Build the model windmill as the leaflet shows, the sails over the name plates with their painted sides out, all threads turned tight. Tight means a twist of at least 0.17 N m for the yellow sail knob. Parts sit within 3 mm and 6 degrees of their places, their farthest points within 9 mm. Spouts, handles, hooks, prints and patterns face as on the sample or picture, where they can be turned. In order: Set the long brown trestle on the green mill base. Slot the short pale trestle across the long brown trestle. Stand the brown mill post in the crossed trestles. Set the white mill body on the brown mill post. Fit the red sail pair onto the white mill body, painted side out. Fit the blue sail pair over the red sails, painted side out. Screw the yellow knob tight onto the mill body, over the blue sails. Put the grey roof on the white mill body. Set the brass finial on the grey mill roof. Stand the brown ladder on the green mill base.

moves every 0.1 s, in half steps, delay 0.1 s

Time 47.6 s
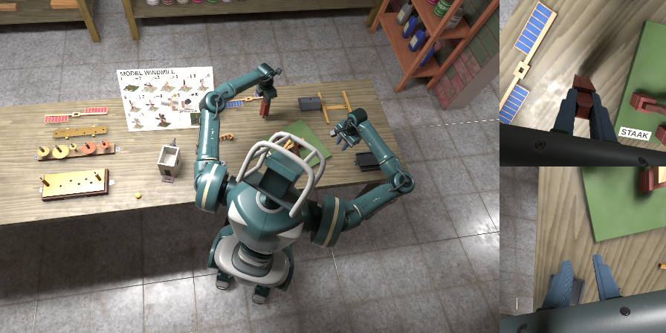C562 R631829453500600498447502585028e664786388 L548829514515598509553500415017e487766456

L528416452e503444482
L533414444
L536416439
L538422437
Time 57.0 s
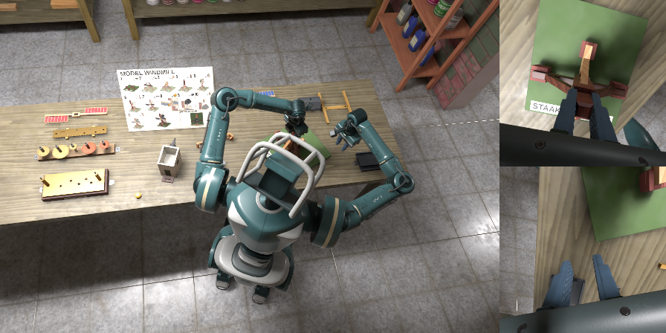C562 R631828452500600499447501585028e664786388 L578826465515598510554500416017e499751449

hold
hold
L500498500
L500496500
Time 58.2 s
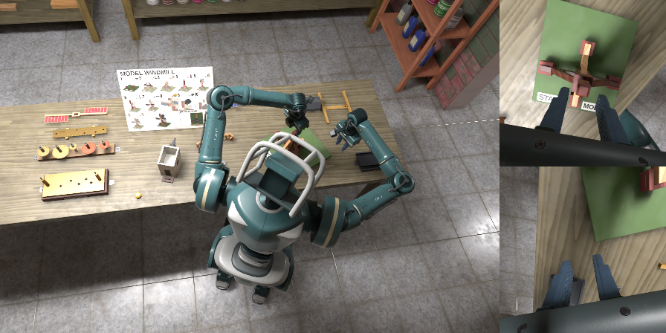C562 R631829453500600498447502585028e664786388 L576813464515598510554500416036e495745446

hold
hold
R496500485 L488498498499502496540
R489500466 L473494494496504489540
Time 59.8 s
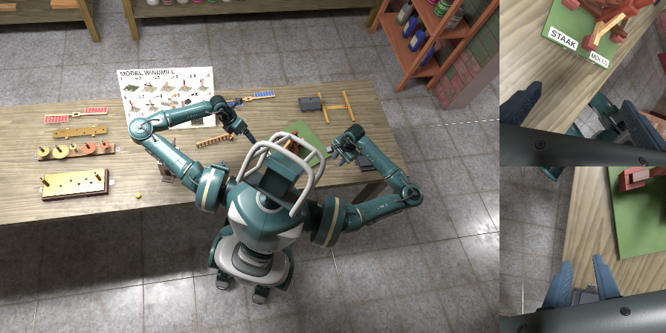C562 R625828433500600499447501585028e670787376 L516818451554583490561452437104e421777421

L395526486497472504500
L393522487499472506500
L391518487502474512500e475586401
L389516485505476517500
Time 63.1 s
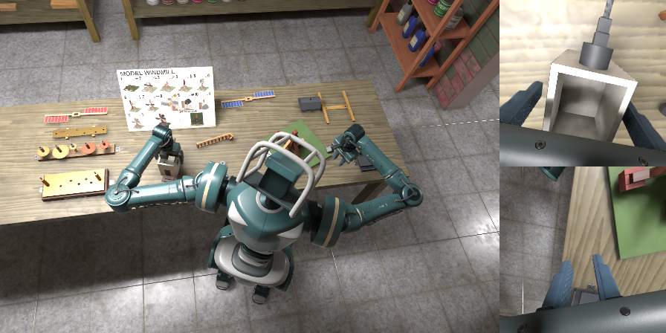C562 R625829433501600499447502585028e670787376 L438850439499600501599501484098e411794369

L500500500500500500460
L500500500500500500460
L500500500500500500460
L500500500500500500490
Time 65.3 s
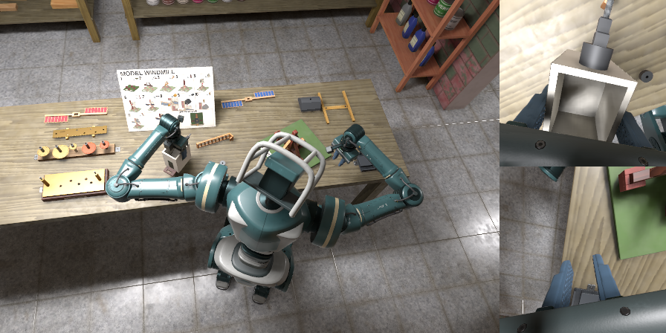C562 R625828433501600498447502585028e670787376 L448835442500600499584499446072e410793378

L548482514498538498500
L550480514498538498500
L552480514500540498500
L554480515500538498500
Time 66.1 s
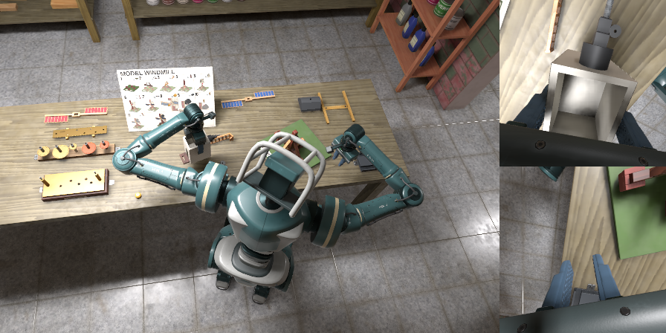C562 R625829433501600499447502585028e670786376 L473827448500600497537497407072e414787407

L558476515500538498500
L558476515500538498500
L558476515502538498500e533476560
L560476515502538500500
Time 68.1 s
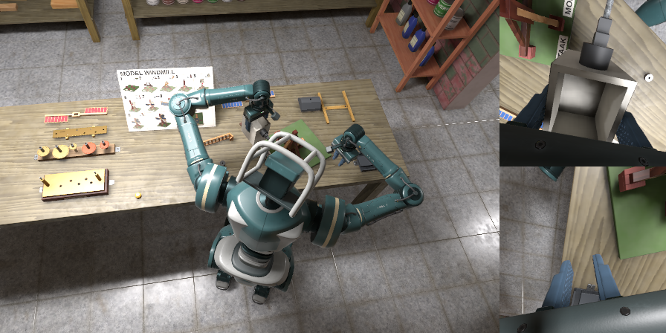C562 R625829433501600498447502585028e670786376 L534802460499600499413499451072e463766452

L548480503502538500500e547478507
L546482503500538500500e544468501
L544482503500538500500e542474501
L544482503500538500500e544488505
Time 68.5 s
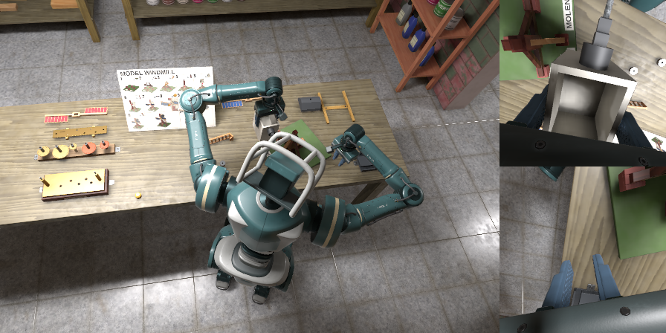C562 R625828433501600499447502585028e670786376 L544798461499600499403498477072e473761453

L544484503502538500500e544492505
L542484503500538500500e541482498
L542484503500540498500e537476494
L540486502500538498500e537482496
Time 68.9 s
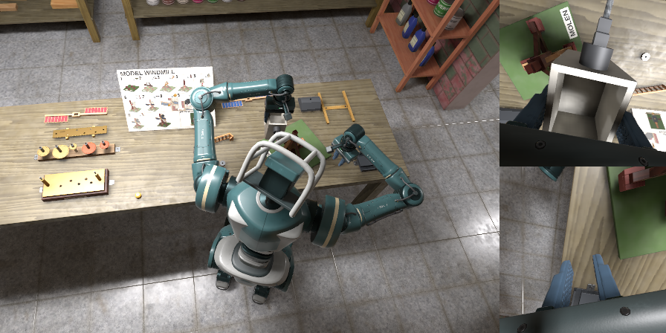C562 R625829433501600499447502585028e670786376 L552795461498600500400498502072e480759453

L538488502500538500500
L536490502500538500500
L536492502500540500500
L536492504500538500500
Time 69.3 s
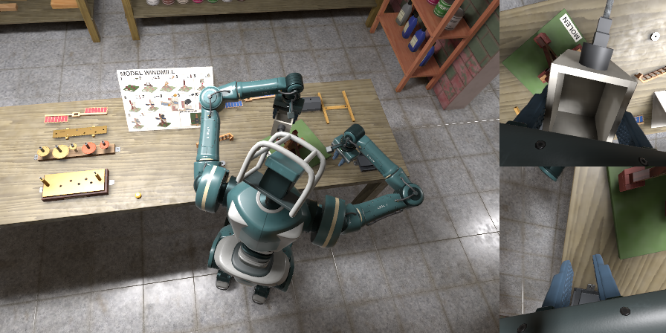C562 R625829433501600499447502585028e670786376 L560793462499600500405499531072e488756453

L536492504500538500500e534484489
L534494503500538500500e532480487
L532494503502538500500e532490491
L532498505500538500500e533502497
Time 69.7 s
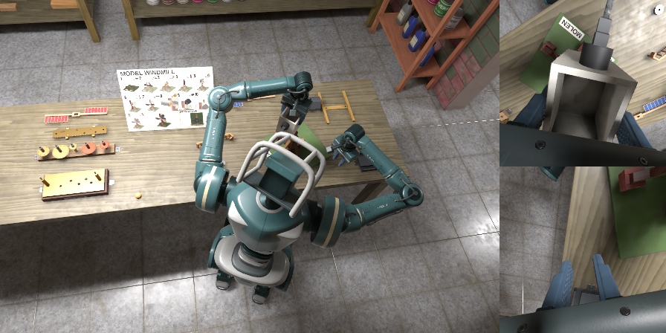C562 R625828433501600499447502585028e670786376 L569792462498600501419498559072e498754451

L532500505500538498500
L530502505500536498500
L524510504500532500500
L518516503500526500500
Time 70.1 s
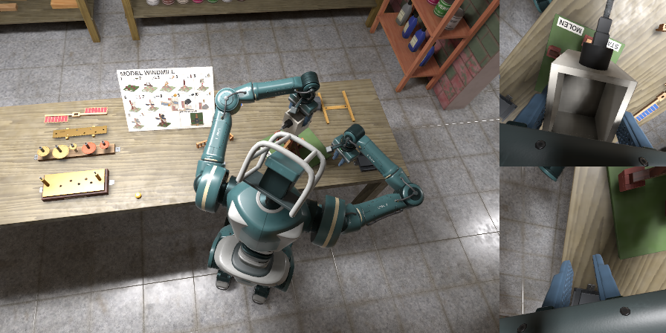C562 R625829433501600499447502585028e670786376 L575793463499600501438499578072e504756451

L510512504500514500500
hold
hold
hold
hold
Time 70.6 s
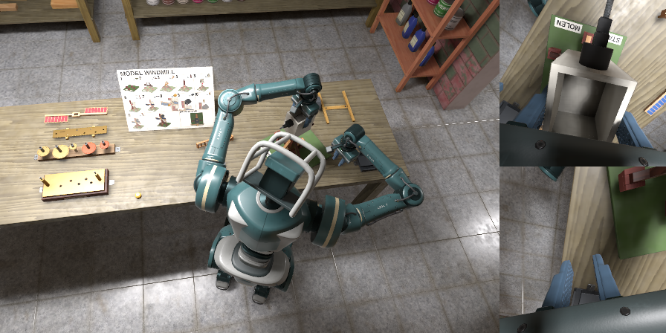C562 R625829433501600499447502585028e670786376 L576794464499600501443499582072e505757451

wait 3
L502504500500504500500
L504510501500506500500
hold
L500502500500502500500
hold
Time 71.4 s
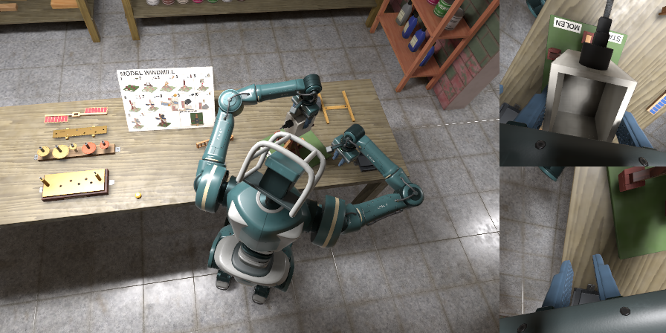C562 R625829433501600499447502585028e670786376 L576796464499600501445499584072e505758451

hold
L500504500
L500508500
L500516500
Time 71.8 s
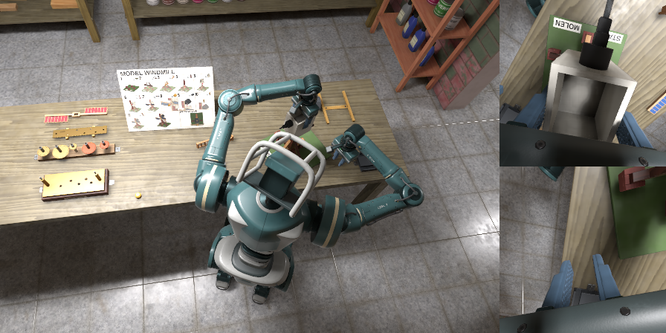C562 R625829433501600499447502585028e670786376 L576796464499600501445499584072e505758451

L502520502
L500522502
L500520502
L500514500
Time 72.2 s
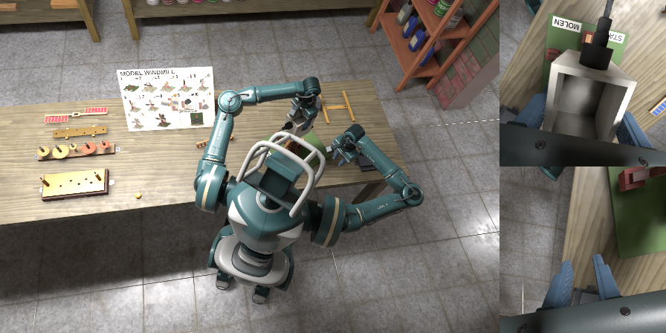C562 R625829433501600499447502585028e670786376 L576800464499600501445499584072e505760452

L500510500
hold
hold
hold
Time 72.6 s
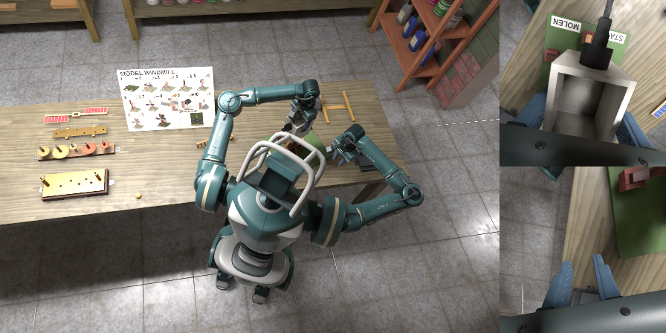C562 R625829433501600499447502585028e670786376 L576803464499600501445499584072e505761453

L500502500
L500508500
L500518500
L500522500
L500524500
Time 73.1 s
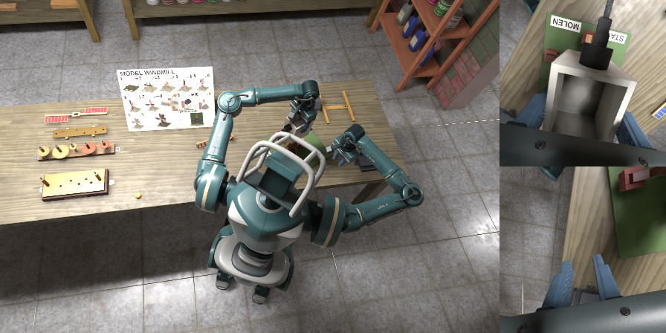C562 R625829433501600499447502585028e670786376 L576805464499600501445499584072e504762453

L500522498498500500500
L500516498
L500510500
L500504500
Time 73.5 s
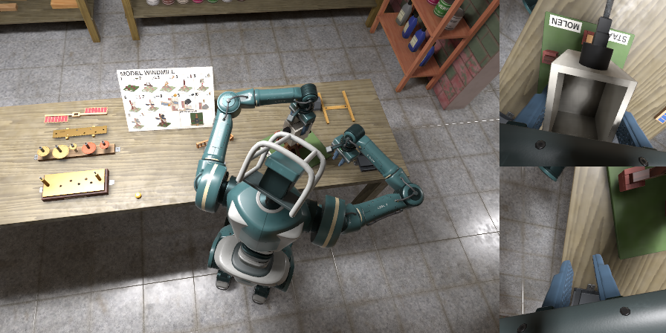C562 R625829433501600499447502585028e670786376 L576809464499600500445500584072e504765454

hold
hold
L500504500500500500520
hold
hold
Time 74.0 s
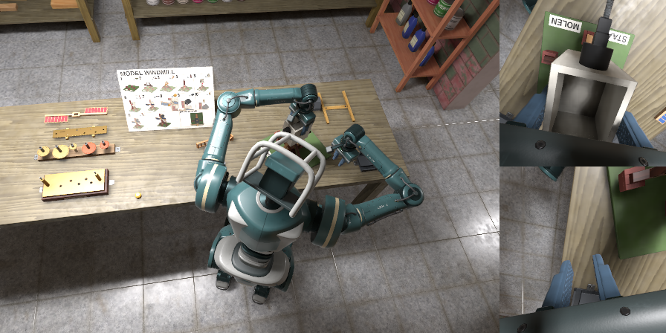C562 R625829433501600499447501585028e670786376 L576810464499600500445499584077e504765454

hold
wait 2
L500496500
L500488500
L500472500
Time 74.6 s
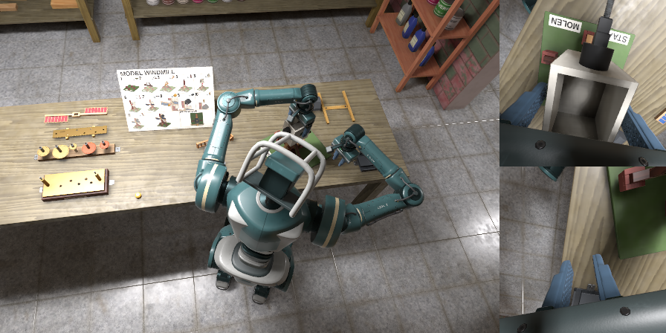C562 R625829433501600499447502585028e670786376 L576809464499600500445500584092e504765454

L502454498
L502440500
L500434500
L500440500
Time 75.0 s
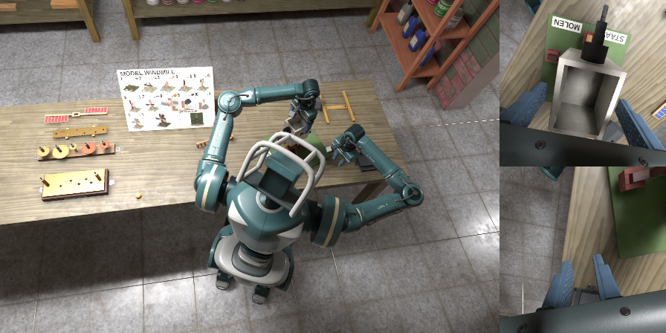C562 R625828433501600499447502585028e670786376 L577801464499600500445500584092e505761453

L502458500
L502478500
hold
hold
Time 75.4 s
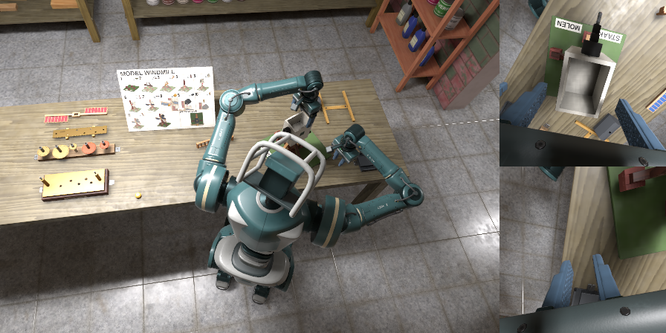C562 R625829433501600499447502585028e670786376 L577791464499600500445500584092e507757450

hold
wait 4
B499501500
B496504499
B492509497
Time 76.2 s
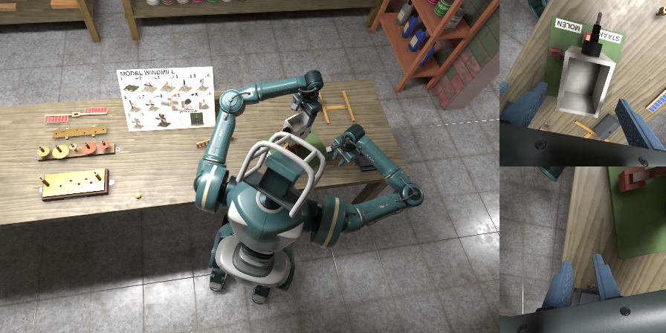C562 R625829433500600498447502585028e669786375 L576792464499600500445500584092e506757450

L498500500 B489515496
B485519495
B482523494
B479527493
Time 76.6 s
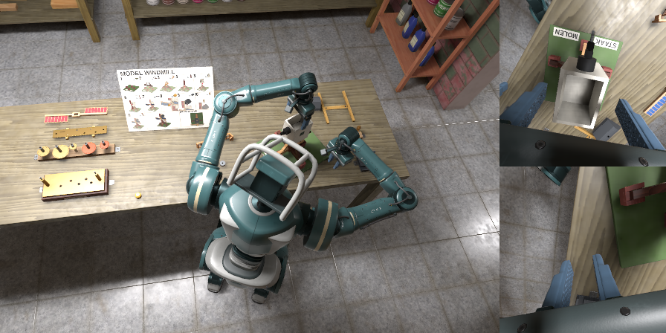C562 R618829429500600498448502585028e663786371 L570792461499600500446500584092e501757448

B476531491
B474533491
B473535490
B471537490
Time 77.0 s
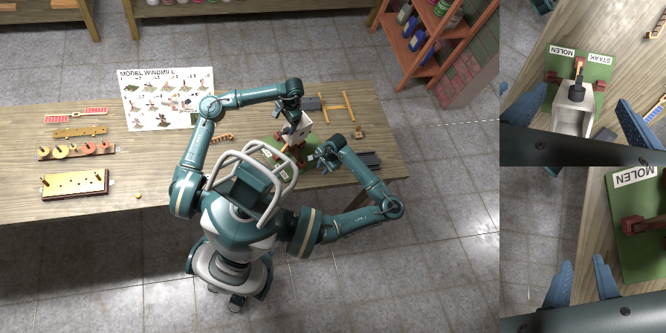C562 R602829420500600499450501587028e644786360 L555792453499600500449500586092e485757442

B471538489
B470538489
B470538489
B471537490
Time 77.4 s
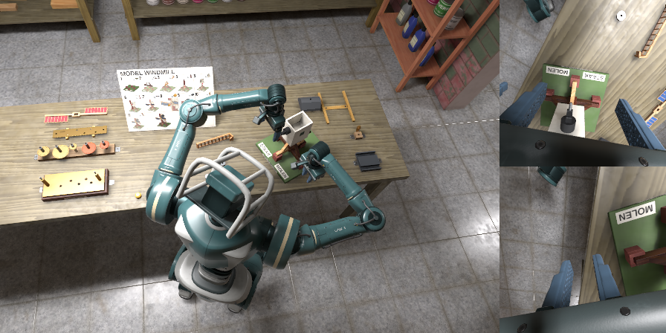C562 R587828411500600499453502588028e630786352 L541792446499600500451500587092e472757437

B472536490
B474533491
B476531492
B479527493
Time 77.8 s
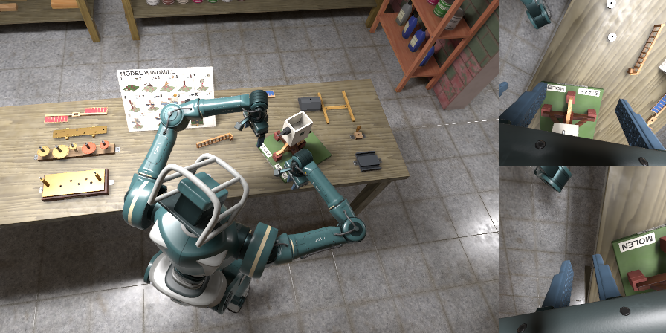C562 R569828402500600499456501590028e608786340 L524791438499600500454500589092e453757431

B481524493
B484519494
B488515496
B492511497
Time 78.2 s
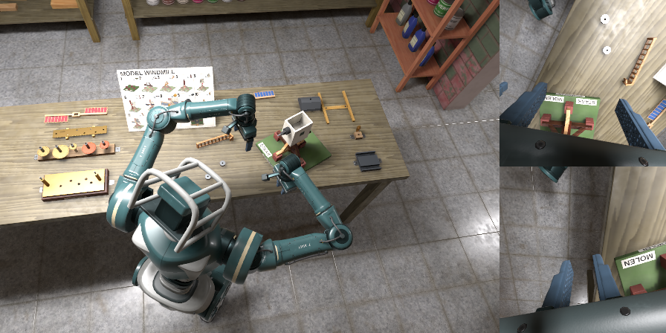C562 R560828398500600499457502590028e599786336 L516791434499600500456500590092e446757429

B496506498
B498502497
B496503489
B493507476
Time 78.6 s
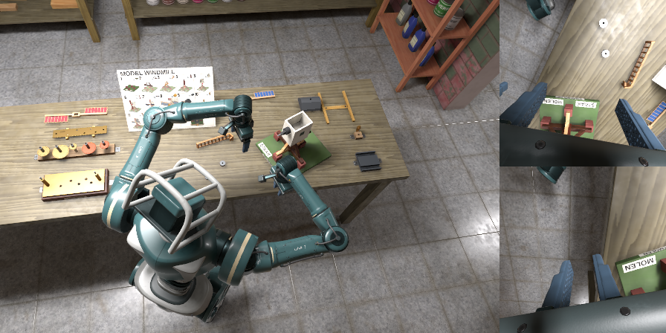C562 R559829395500600498458502591028e595786332 L515792433499600500457500590092e443757428

B488512463
B485516451
B482520441
B480522434
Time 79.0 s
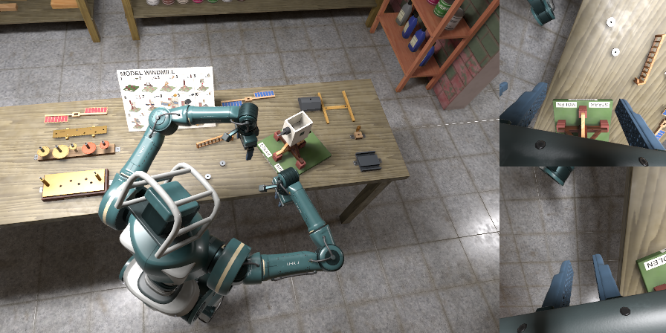C562 R559829379500600498471501596028e586786311 L520792422499600500470500595092e449757427

B478524428
B477526424
B476527421
B476526423
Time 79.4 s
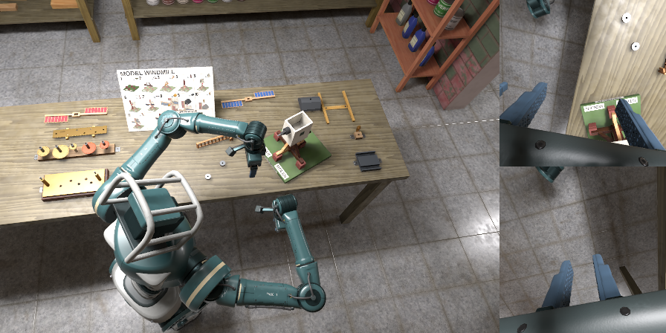C562 R554829356500600499490501600028e571786288 L525792405499600500489500599092e455757425

B478524426
B480522431
B481521437
B484517448
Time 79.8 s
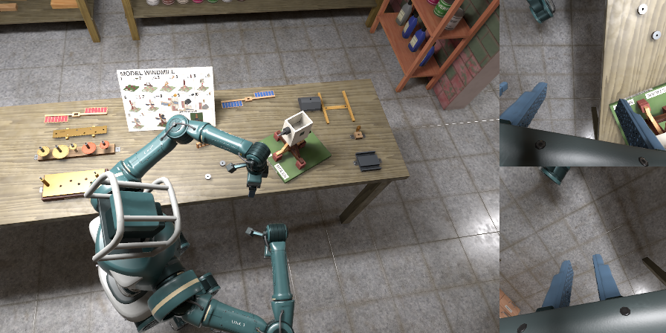C562 R544829329499600499514501599028e540786256 L527792384499600501512499599092e464757419

B487514457
B491510470
B494506482
hold
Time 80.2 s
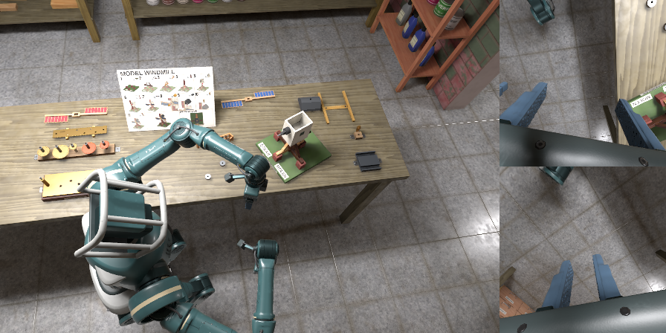C562 R537828319499600499524501597028e527786247 L526791376499600501522499598092e467757416

hold
hold
hold
hold
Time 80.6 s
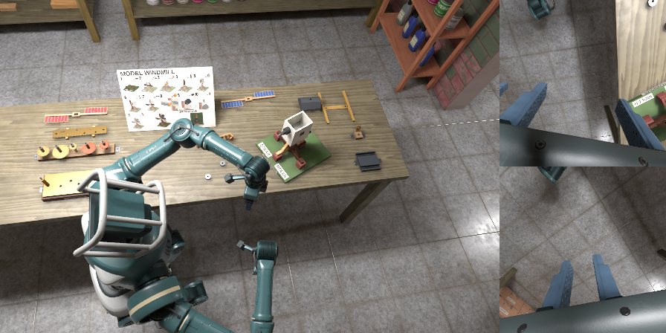C562 R537829319499600499524502597028e527786247 L526792376499600501522500598092e467757416

L492500511498496500460
L482502527496490499460
L465504553494480499463
L452506572492472499500
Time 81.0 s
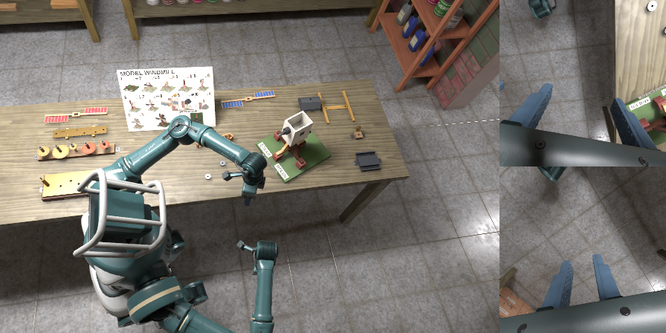C562 R537829319499600499524501597028e527786247 L522792381500600498514502599069e463758423

L445512580492466497500
L440520584494462497500
L437526581498462500500
L435528581498462502500e417516566
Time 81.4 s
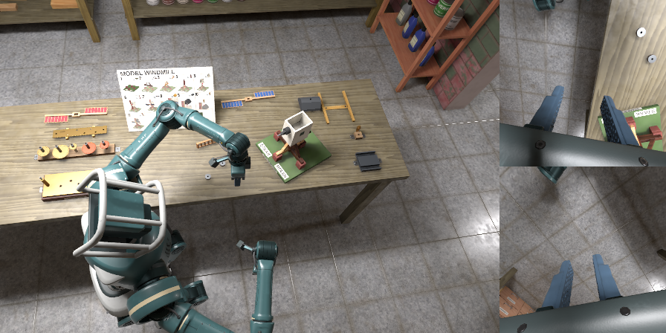C562 R537829319499600499524501597028e527786247 L509796399503600495488506599050e448762441

L435532579500462502500
L436532575502462500500
L434536571504462501500
L433538568506462503500
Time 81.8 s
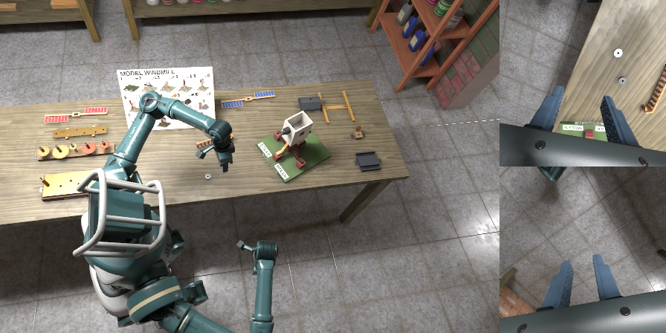C562 R537829319499600499524501597028e527786247 L497802413505600496464505593050e435765450

L433540566506462503500
L431540564506464503500
L429540564506464501500
L430540560508462501500e417522511
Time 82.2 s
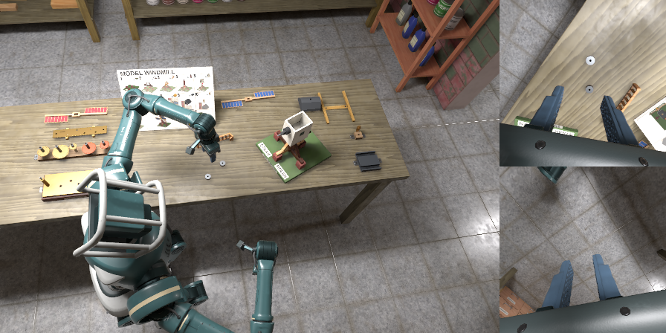C562 R537829319499600499524501597028e527786247 L483811428504600501440501580050e417771457

L430540558508462501500
L428538558508464501500
L424538557508462503500
L425536555508462503500
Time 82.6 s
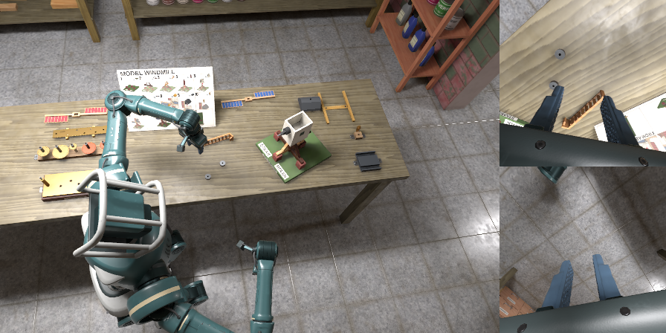C562 R537829319499600499524501597028e527786247 L468819440502600508420497560050e399777459

L425534553508464501500
L423534553508464501500
L421532552508462501500
L419530552508462501500
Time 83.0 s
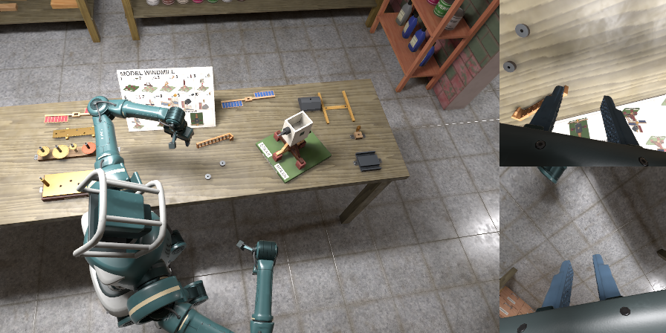C562 R537828319499600499524501597028e527786247 L451827452498599513407494535050e381784457

L415530550510464500500
L415528550510464500500
L415524550508462499500
L413524549506462501500e436528454
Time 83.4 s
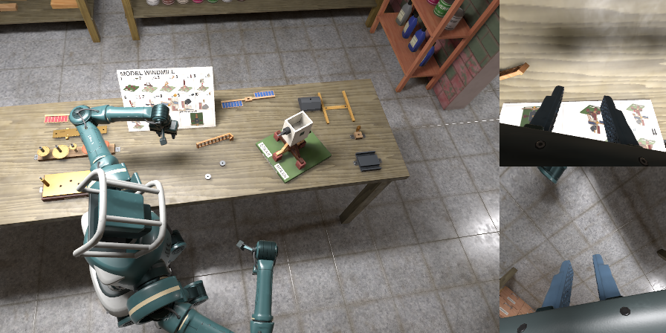C562 R537828319499600499524501597028e527786247 L431833464494598519400493504050e361791447

L409522549508462501500
L409520549508462499500
L407518548508462499500
L406516546508464499500e455518449
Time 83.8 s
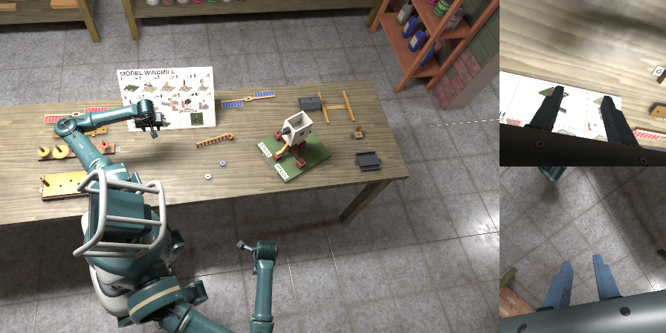C562 R537828319499600499524501597028e527786247 L411838474489597522403494476050e349795436

L404514546506462501500e463518454
L406512544506462499500e470512459
L406512544506462499500e474510461
L402512543506462501500e481510469
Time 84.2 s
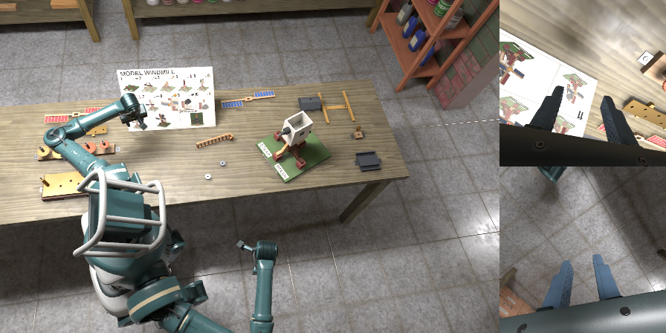C562 R537829319499600499524502597028e527786247 L391841484483596522414496450050e341798427

L402510541506464501500e484506473
L405510540506464501500e487506478
L405508540506462499500e491504482
L405508538506462501500e494502489
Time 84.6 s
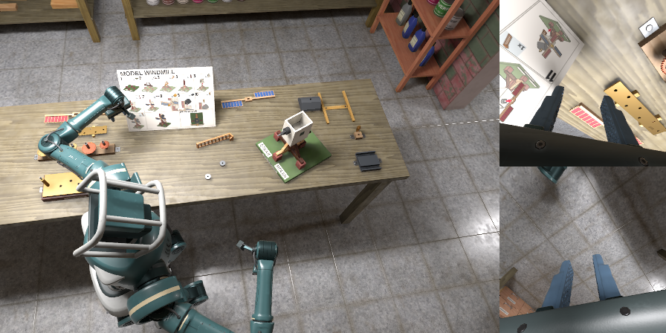C562 R537828319499600499524501597028e527786247 L372843491478595520428498431050e339800423

L405508536504462501500e498500498
L408508534504462501500e502502502
L408510532504462501500e503502505
L410512531504462503500
